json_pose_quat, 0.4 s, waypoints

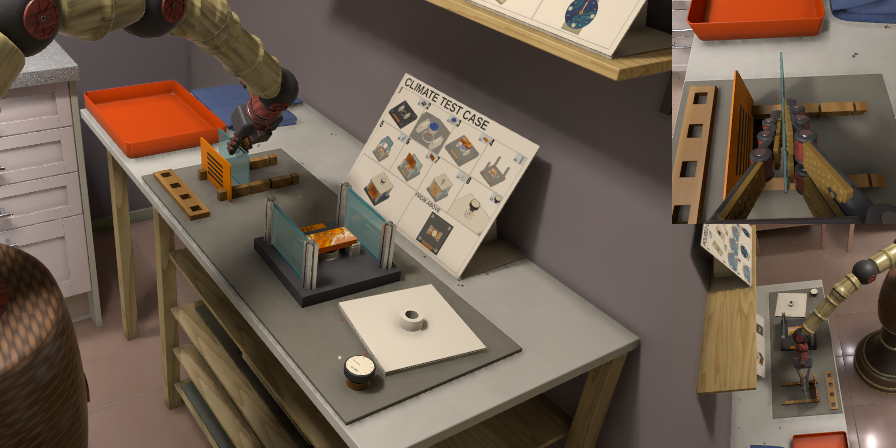R 667 571 95, -4 67 -75, 100 7 1, 2. Camera 86 -856 836, 44 73 -52, 88 -47 7
{"arm": {"position": [0.667, 0.571, 0.095], "rotation": [0.257, -0.637, -0.684, -0.247], "gripper": 0.002}}

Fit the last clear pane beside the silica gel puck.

{"arm": {"position": [0.665, 0.553, 0.168], "rotation": [0.247, -0.664, -0.663, -0.243], "gripper": 0.000}}
